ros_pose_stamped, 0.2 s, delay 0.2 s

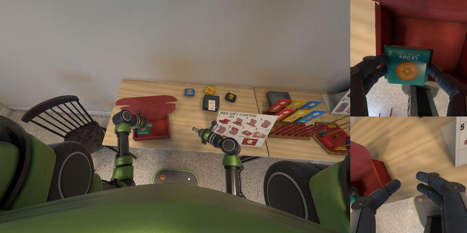R 382 -121 1026, 49 19 -85, -24 -91 -34, 26, tips 0 -22 146, 12 21 147, -12 21 147. L 419 241 933, 14 9 -99, 16 -99 -6, 66, tips 0 40 145, 12 -43 147, -12 -43 147. Base. Camera 94 4 1783, 44 3 -90, 7 -100 0
right_pose: {position: {x: 0.3817, y: -0.1208, z: 1.0262}, orientation: {x: -0.948, y: 0.164, z: -0.234, w: 0.141}}
right_gripper: {position: 0.0265}
right_thumb: {thumb_x: 0.0000, thumb_y: -0.0225, thumb_z: 0.1457}
right_index: {index_x: 0.0115, index_y: 0.0211, index_z: 0.1466}
right_middle: {middle_x: -0.0115, middle_y: 0.0211, middle_z: 0.1467}
left_pose: {position: {x: 0.4191, y: 0.2414, z: 0.9328}, orientation: {x: -0.993, y: -0.077, z: -0.075, w: 0.038}}
left_gripper: {position: 0.0659}
left_thumb: {thumb_x: 0.0000, thumb_y: 0.0399, thumb_z: 0.1452}
left_index: {index_x: 0.0115, index_y: -0.0432, index_z: 0.1465}
left_middle: {middle_x: -0.0115, middle_y: -0.0430, middle_z: 0.1467}
base: {forward: 0.0000, left: 0.0000, turn_left: 0.000}

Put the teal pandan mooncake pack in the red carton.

right_pose: {position: {x: 0.3816, y: -0.1205, z: 1.0263}, orientation: {x: -0.948, y: 0.163, z: -0.234, w: 0.141}}
right_thumb: {thumb_x: 0.0000, thumb_y: -0.0231, thumb_z: 0.1459}
right_index: {index_x: 0.0115, index_y: 0.0216, index_z: 0.1473}
right_middle: {middle_x: -0.0115, middle_y: 0.0215, middle_z: 0.1464}
left_pose: {position: {x: 0.4171, y: 0.2399, z: 0.9125}, orientation: {x: -0.993, y: -0.077, z: -0.075, w: 0.039}}
left_gripper: {position: 0.0512}
left_thumb: {thumb_x: 0.0000, thumb_y: 0.0331, thumb_z: 0.1446}
left_index: {index_x: 0.0115, index_y: -0.0372, index_z: 0.1464}
left_middle: {middle_x: -0.0115, middle_y: -0.0371, middle_z: 0.1465}
base: {forward: 0.0001, left: 0.0000, turn_left: 0.000}
